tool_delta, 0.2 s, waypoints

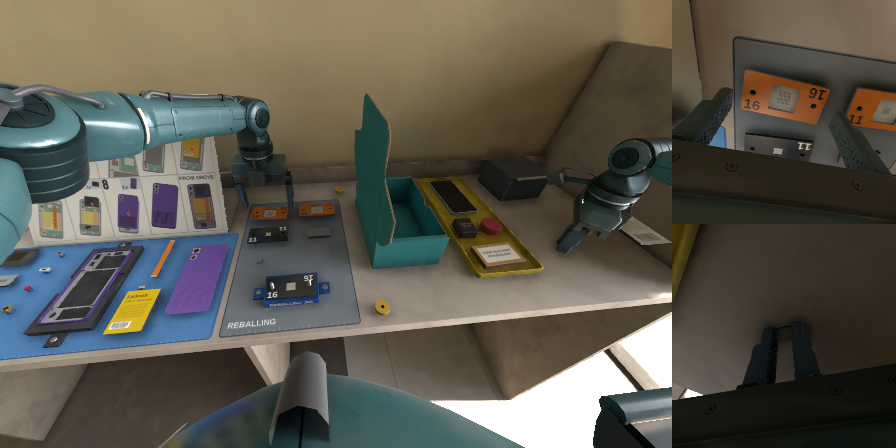R 507 399 374, 1 100 0, 58 -1 81, 16. L -167 369 480, -1 100 0, 100 1 2, 99. Base. Head -6 42. Camera 1211, 0 67 74, 100 0 0

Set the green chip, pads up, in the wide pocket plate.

R499500499500499500499 L500500500 B500500500 E500500
